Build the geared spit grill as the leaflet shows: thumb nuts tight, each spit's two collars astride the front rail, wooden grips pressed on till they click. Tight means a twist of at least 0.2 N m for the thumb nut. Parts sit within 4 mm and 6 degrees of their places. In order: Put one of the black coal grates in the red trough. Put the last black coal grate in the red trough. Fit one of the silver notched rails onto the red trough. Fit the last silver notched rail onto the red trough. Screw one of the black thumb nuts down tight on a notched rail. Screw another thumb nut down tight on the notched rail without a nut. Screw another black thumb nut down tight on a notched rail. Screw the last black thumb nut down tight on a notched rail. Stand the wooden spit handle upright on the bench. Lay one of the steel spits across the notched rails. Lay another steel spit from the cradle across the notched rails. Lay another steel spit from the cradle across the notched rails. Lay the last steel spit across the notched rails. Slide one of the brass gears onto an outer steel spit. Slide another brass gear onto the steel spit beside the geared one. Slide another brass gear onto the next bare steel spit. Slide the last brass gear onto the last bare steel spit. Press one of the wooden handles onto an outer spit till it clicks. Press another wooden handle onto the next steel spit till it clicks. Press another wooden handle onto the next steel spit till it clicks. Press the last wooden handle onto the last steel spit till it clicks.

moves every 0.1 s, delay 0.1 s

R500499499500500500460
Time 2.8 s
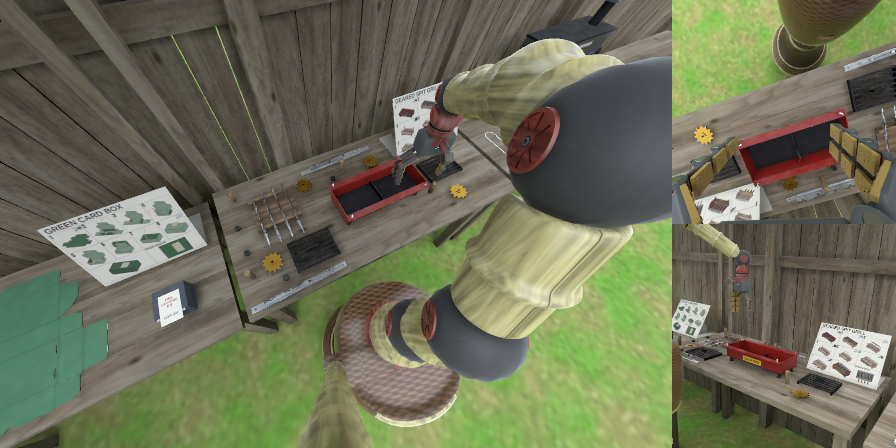C562 R568648370500600500402500481132e551532278

R495501497500502500460
R488506494500505500460
R476513490500509500500
R463521486500514500460
R455525484500518500460
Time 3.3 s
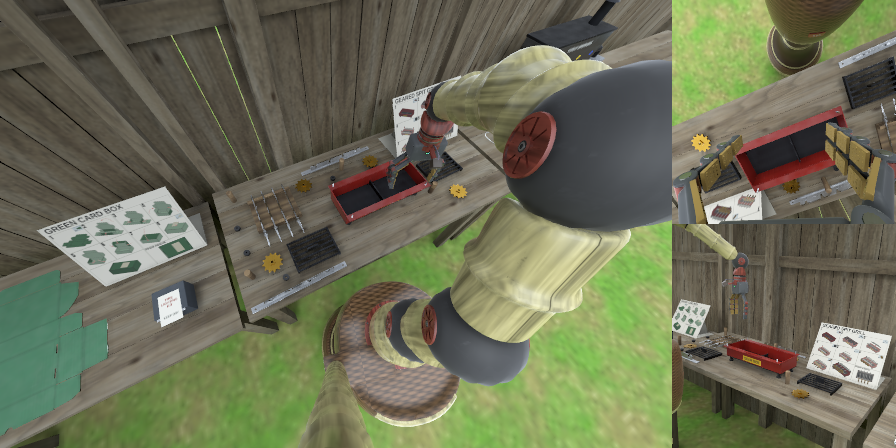C562 R561652367500600500400500490119e549532277

R452527483501519500460
R453527483501519501460
R453527482501519501460
R453528482500519501460
R453528482500519502462
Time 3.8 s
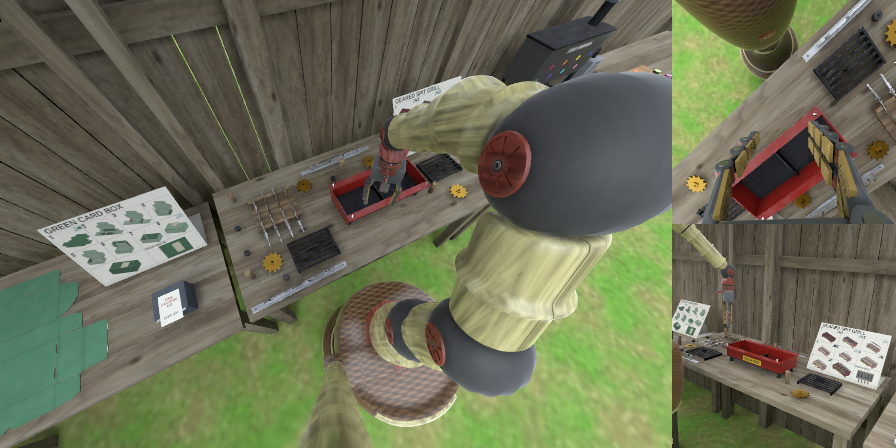C562 R537667359501600500403501524074e545533276

R453528483500519502500
R454527483500519501500
R454527483500519501500
R453527483501520502500
R453528482501520502500
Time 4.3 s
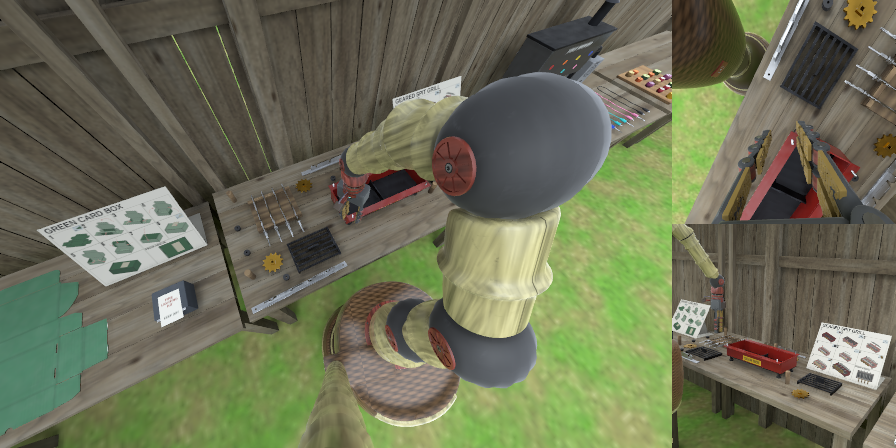C562 R513682350501600500417501556040e538536282

R454528482500519502500
R453527483500519502500
R453527484500519501500
R456526484500518501500
R461523486500516502500
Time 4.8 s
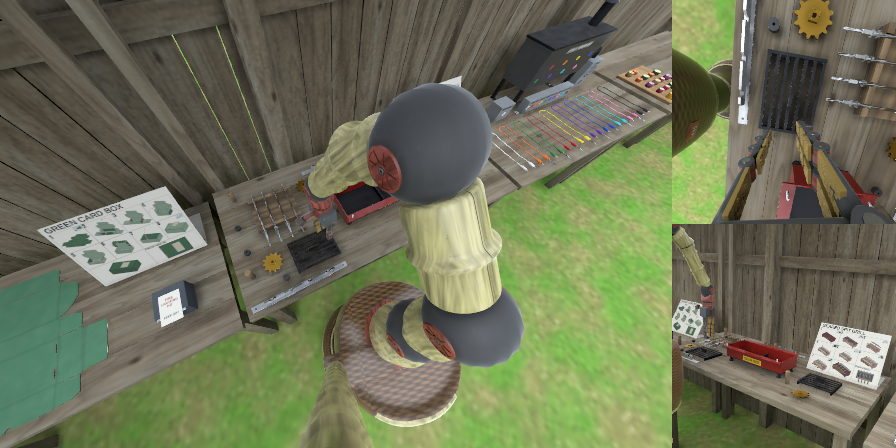C562 R489696342502600500440501580040e525542289

R471517489500513502500
R481510493500509502500
R491504496
hold
hold
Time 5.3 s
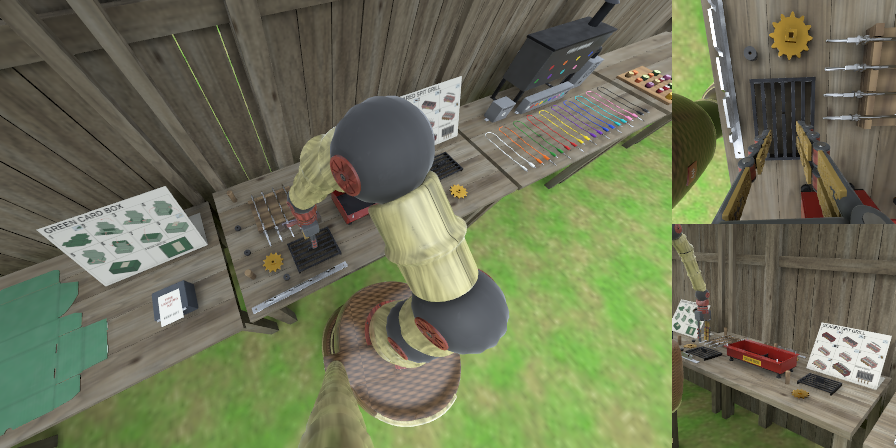C562 R478704338500600500455500589040e515547293

hold
hold
hold
R501497499
hold
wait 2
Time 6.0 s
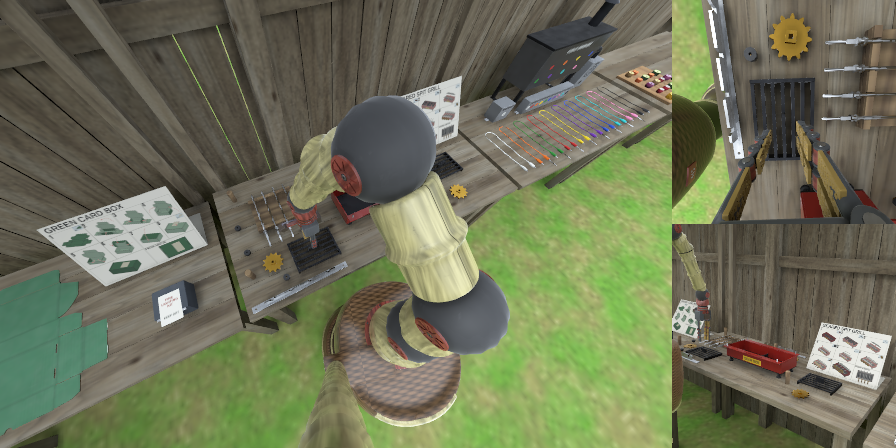C562 R478703338500600500454500589040e516547293

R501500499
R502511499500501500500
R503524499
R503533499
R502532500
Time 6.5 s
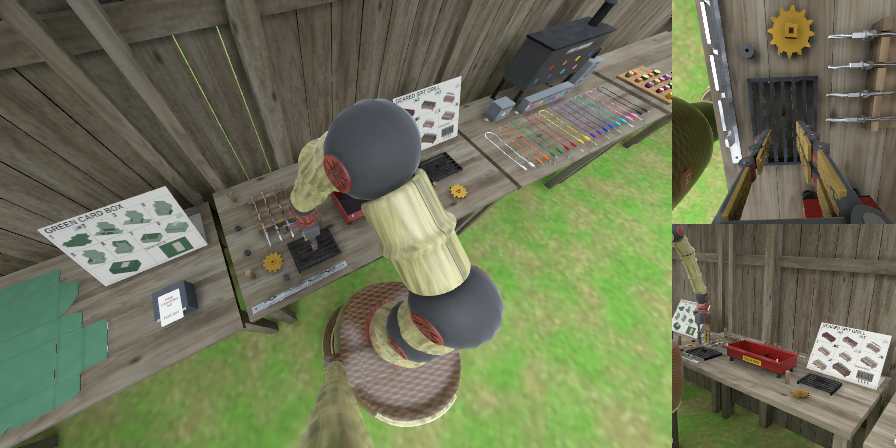C562 R478710338500600499455501589040e513549296

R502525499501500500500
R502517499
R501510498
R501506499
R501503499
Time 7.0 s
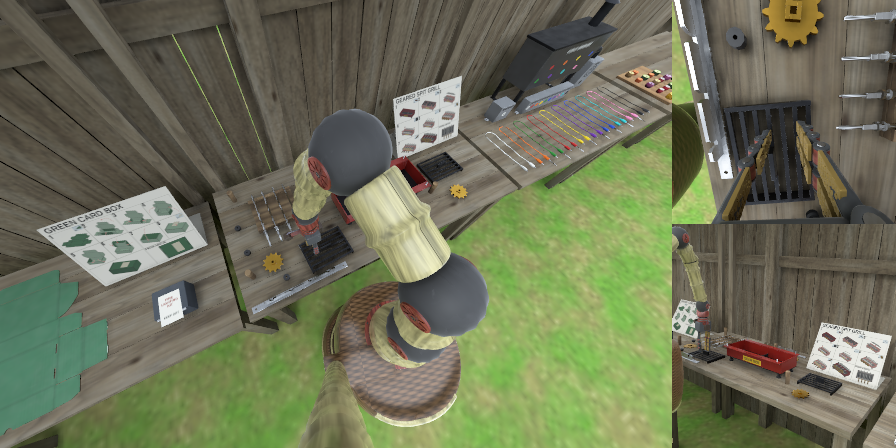C562 R479721338500600500455500589040e508557302

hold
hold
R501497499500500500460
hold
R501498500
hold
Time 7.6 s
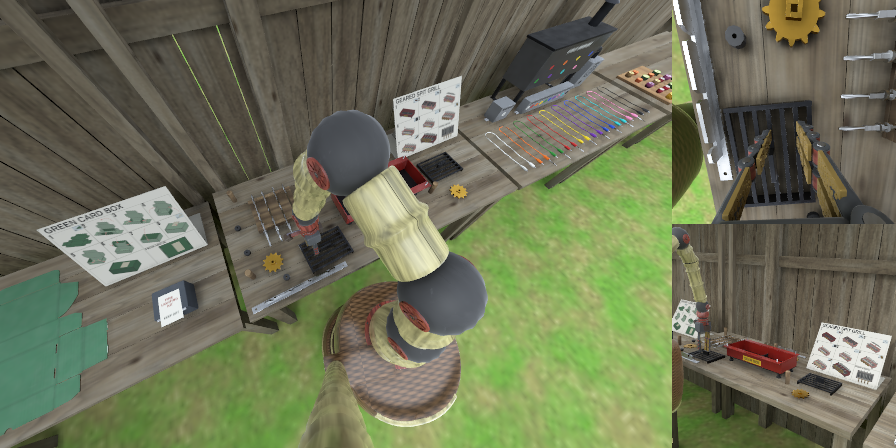C562 R479722338501600500455500589040e507558303

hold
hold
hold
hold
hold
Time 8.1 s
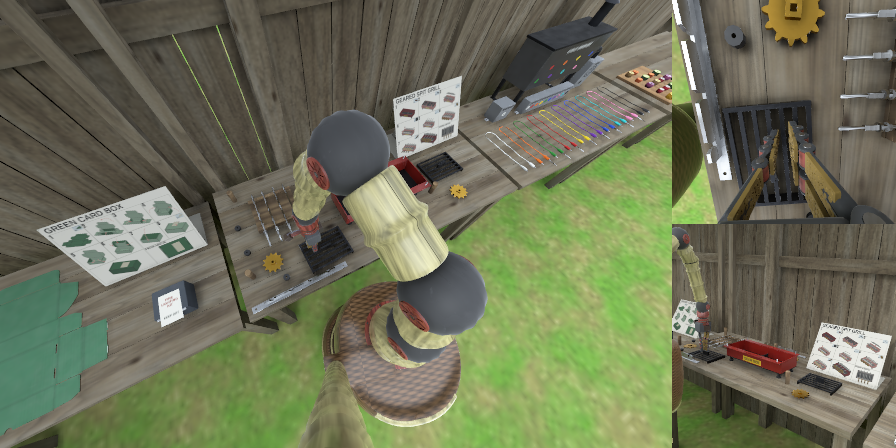C562 R479722338501600500455500589010e507558303

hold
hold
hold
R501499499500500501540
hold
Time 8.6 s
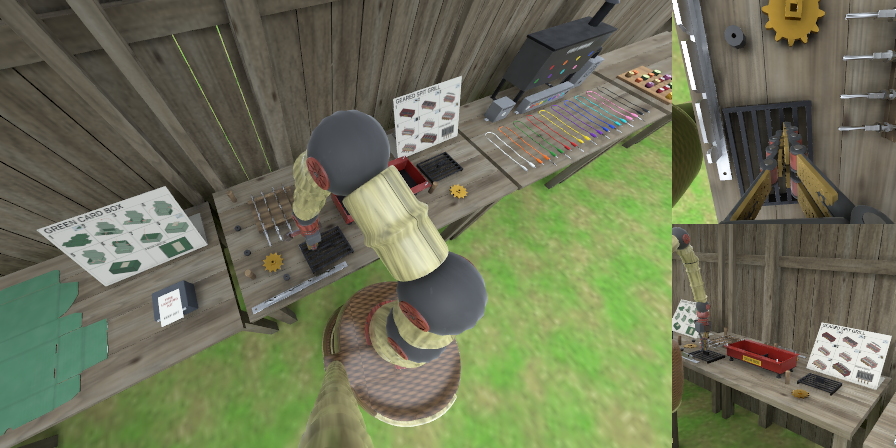C562 R479722338500600500455500589000e507558303

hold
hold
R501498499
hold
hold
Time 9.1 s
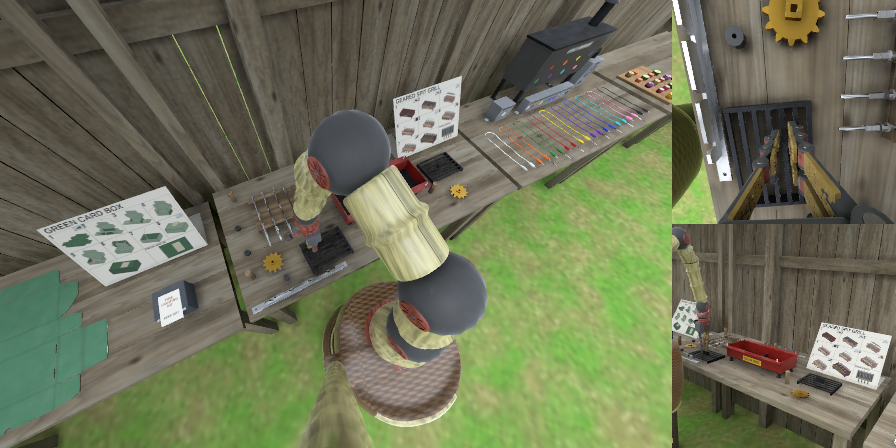C562 R479722338500600500455500589018e508558303

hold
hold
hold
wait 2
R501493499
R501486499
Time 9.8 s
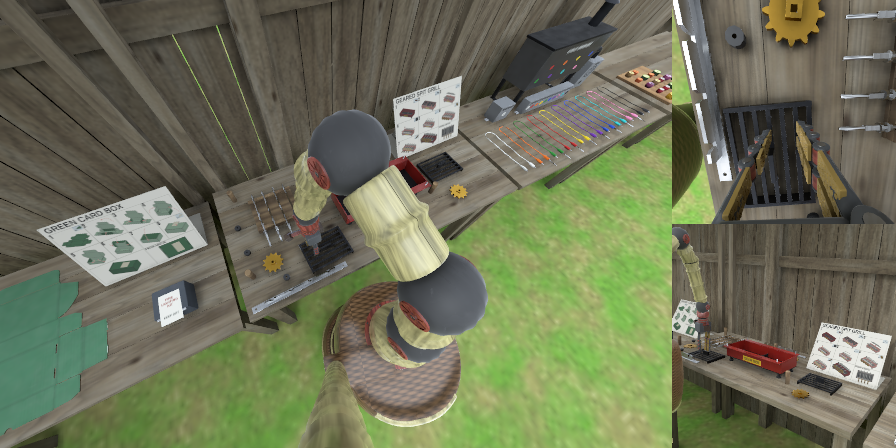C562 R479722338500600500455500589040e508558303

R501476500
R502470499
R501467499
R501469499500501499500
R501476499
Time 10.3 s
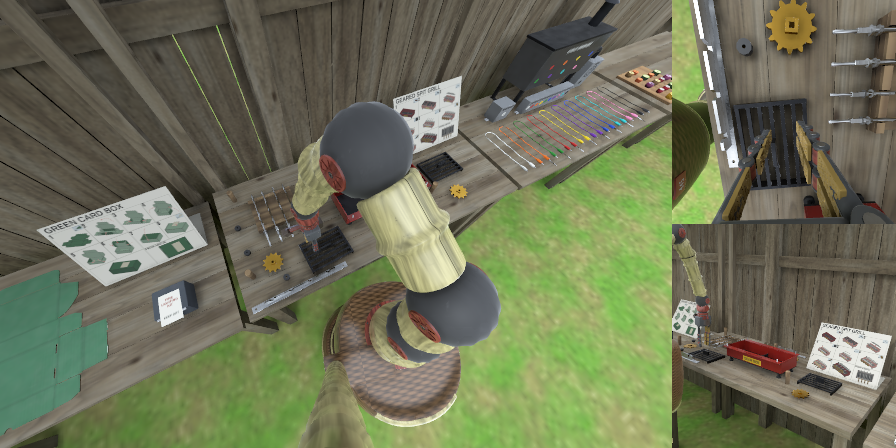C562 R478710338499600500455499589040e513550297

R500483500
R501491500
hold
hold
hold
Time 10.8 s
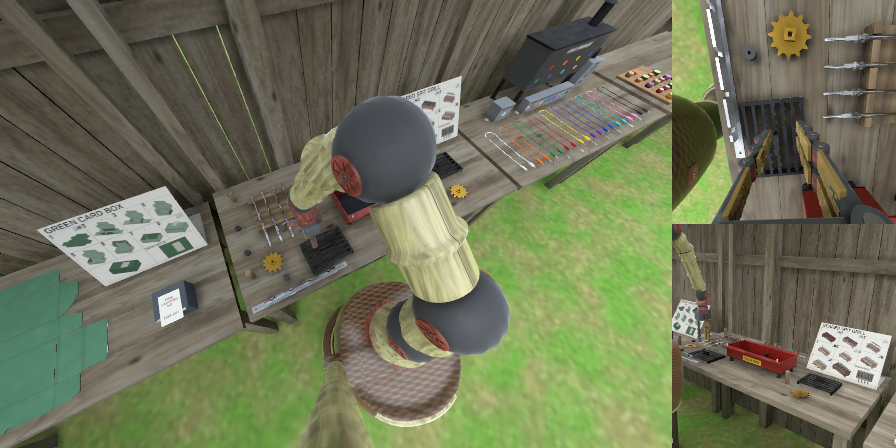C562 R478703338501600500456500590040e516547293

R507498499500499500500
R515498499500498501500
R525499500500497501500
R531499500500497500500
R526499500500497500500
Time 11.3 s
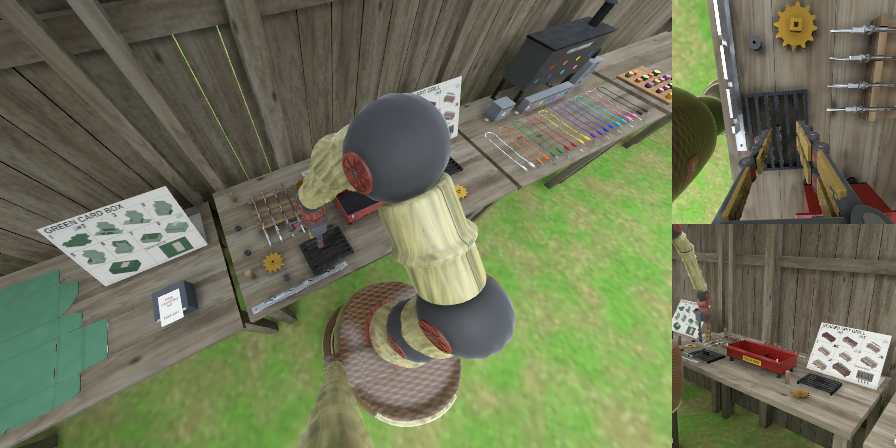C562 R485703338500600500453500588040e519546293

R516498500
R508499500
hold
hold
R501498499
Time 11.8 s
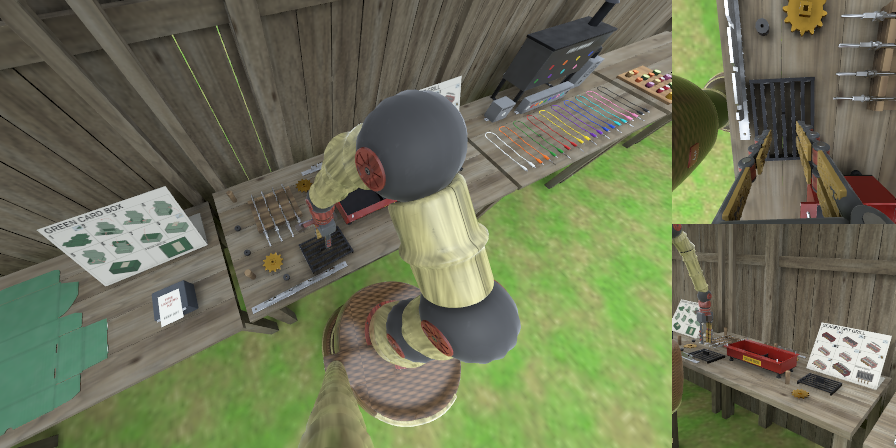C562 R491704338500600500451500587040e522545292

hold
R501498499
R501505499
R501518499
R501529499
R501532500
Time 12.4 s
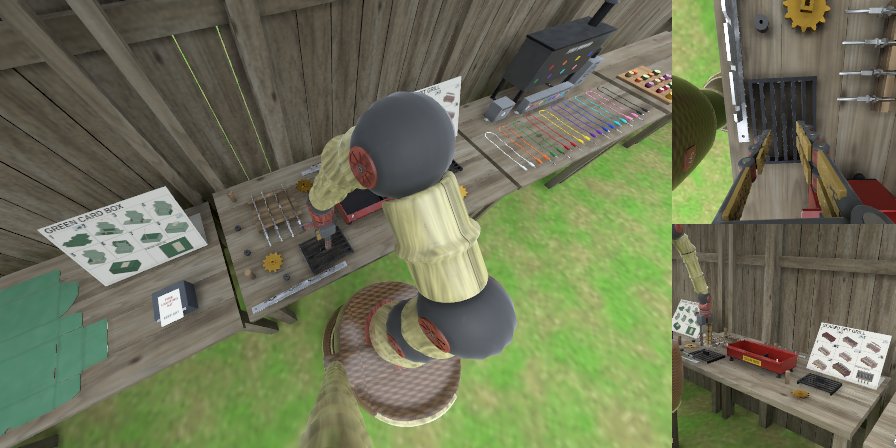C562 R491708338500600500451500587040e520547295

R501528499
R502520499501499500500
R502513498
R501508499
R501504499
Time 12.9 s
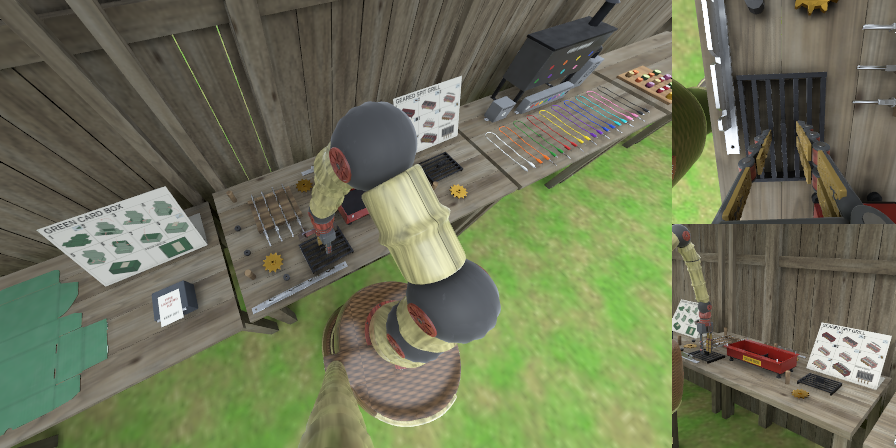C562 R491721338500600500451500587040e515555303

hold
hold
R501498499500500500460
hold
hold
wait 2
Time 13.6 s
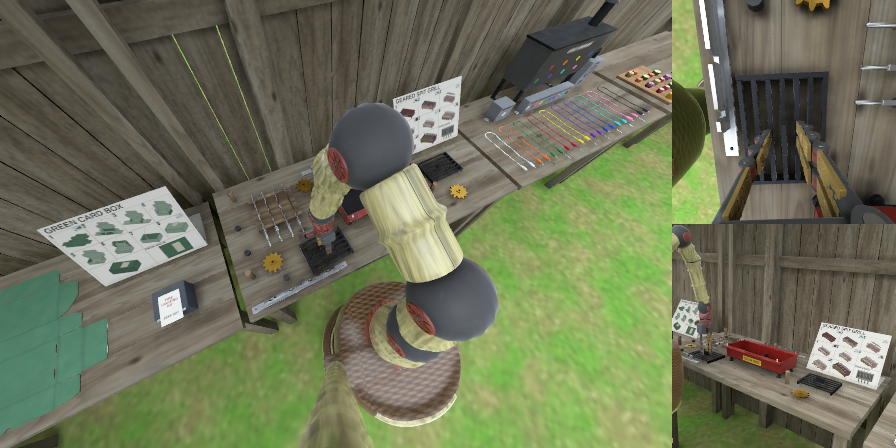C562 R491721338500600500451500587038e514556304

hold
hold
hold
hold
hold
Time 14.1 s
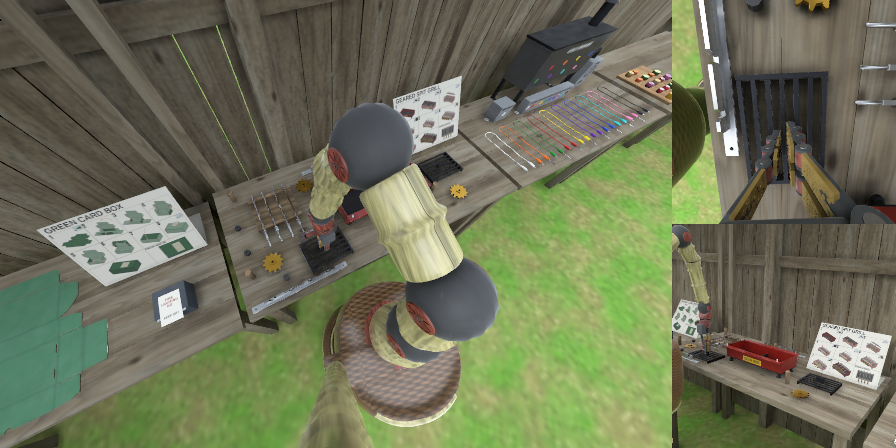C562 R491721338500600500451500587008e514556304

hold
hold
R501493499
R501486499
R501473500
R501464499
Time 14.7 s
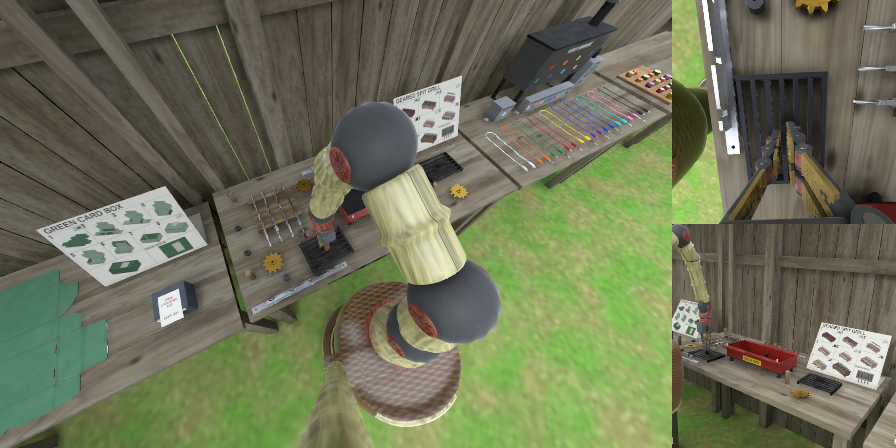C562 R491719338500600500451500587008e515555302

R501455500
R501452501500501500500
R504449505
R508449511500501500500
R518456524
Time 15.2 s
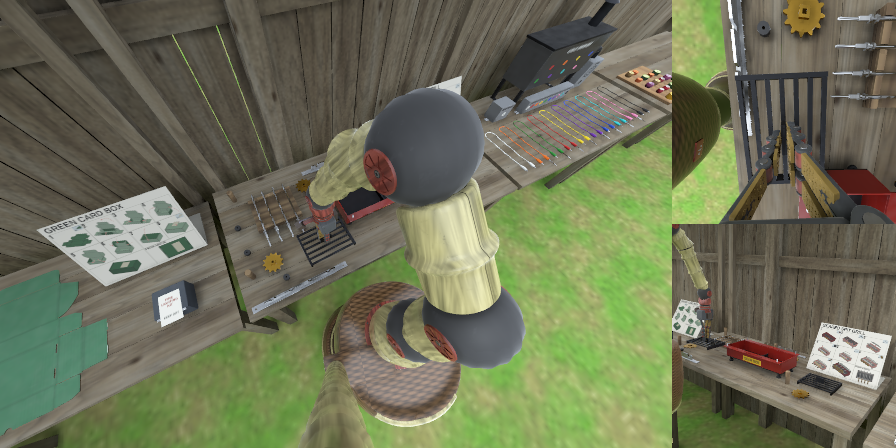C562 R492697339500600500451500587008e524543290

R527468536500501500500
R533481544
R534489547
R534493547501501500500
R534495546
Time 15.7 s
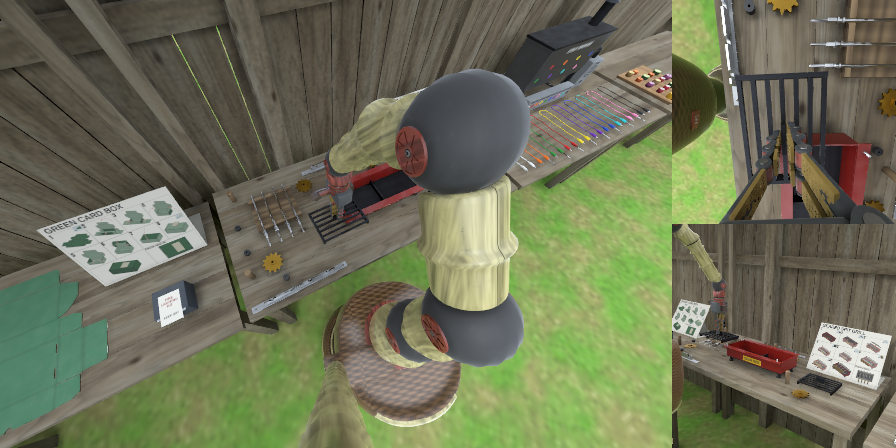C562 R506686358500600499452501588008e532540291

R535496546501501499500
R536496546501501499500
R535496547
R535496546
R532497542501501499500
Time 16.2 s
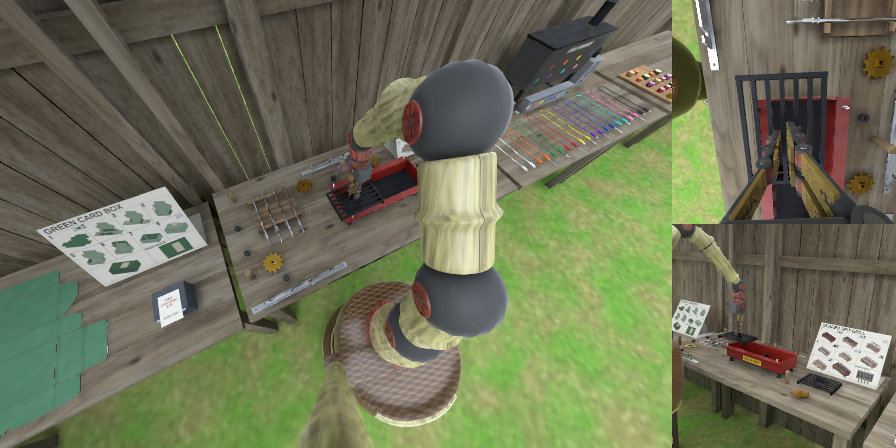C562 R522686382500600499454501589008e537545304

R528496536
R520496525
R512496516
R505496507
hold
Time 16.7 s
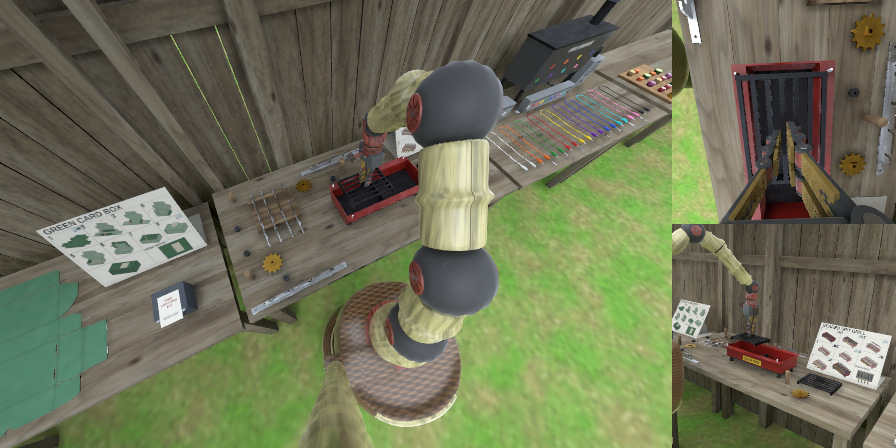C563 R533686396500600499454501589008e541550314

hold
hold
R501496499
R499498498
R494500496
R489504493
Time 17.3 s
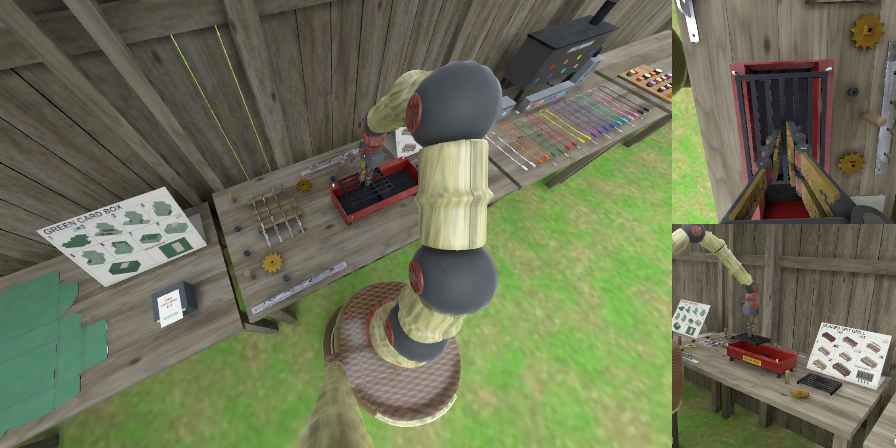C563 R532686396500600500454500589008e541550314

R487508492
R489518494
R494531497500500501500
R500539499
R502540499
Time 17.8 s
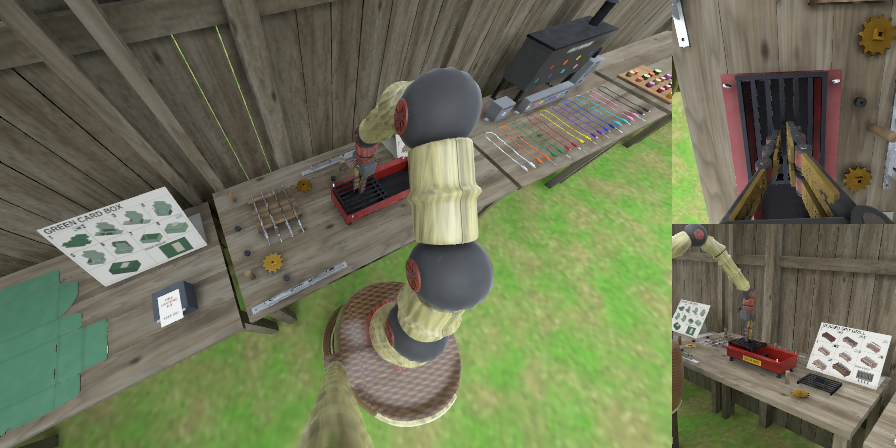C562 R527698394500600500454500589008e538554318

R502533499
R501523498501500500500
R501512498
R501504498
R501500499
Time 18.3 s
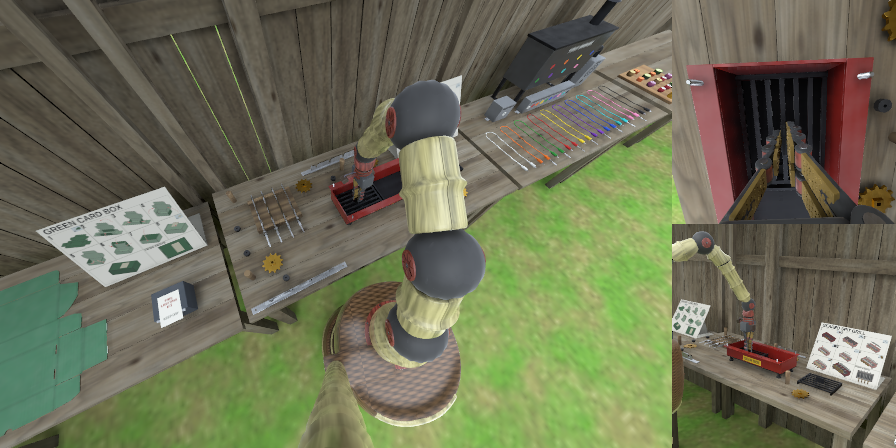C563 R528712393500600500454500589008e537562325

hold
hold
R500499500500500500522
hold
hold
R501499499
